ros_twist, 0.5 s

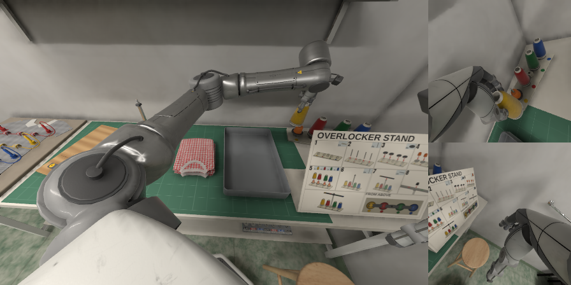R 350 -162 321, 0 0 -100, 54 -84 0, 104, tips 9 -10 133, 25 112 135, 7 113 135, -11 113 131. L 798 93 219, -1 0 -100, -100 9 1, 38, tips 14 -24 134, 26 -78 135, 7 -77 135, -11 -47 60. Base. Camera 120 51 549, 56 45 -70, 62 -78 0

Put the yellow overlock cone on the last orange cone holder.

right_twist: {linear: {x: 0.000, y: -0.002, z: 0.000}, angular: {x: 0.00, y: 0.00, z: 0.00}}
right_gripper: {position: 0.104}
right_thumb: {thumb_x: 0.000, thumb_y: 0.000, thumb_z: 0.000}
right_index: {index_x: 0.000, index_y: 0.000, index_z: 0.000}
right_middle: {middle_x: 0.000, middle_y: 0.000, middle_z: 0.000}
right_ring: {ring_x: 0.000, ring_y: 0.000, ring_z: 0.000}
left_twist: {linear: {x: 0.146, y: -0.038, z: -0.019}, angular: {x: 0.00, y: 0.00, z: 0.00}}
left_gripper: {position: 0.023}
left_thumb: {thumb_x: 0.000, thumb_y: 0.000, thumb_z: -0.002}
left_index: {index_x: 0.000, index_y: 0.000, index_z: 0.000}
left_middle: {middle_x: 0.000, middle_y: 0.000, middle_z: 0.000}
left_ring: {ring_x: 0.000, ring_y: 0.000, ring_z: 0.000}
cmd_vel: {linear: {x: 0.000, y: 0.000}, angular: {z: 0.000}}
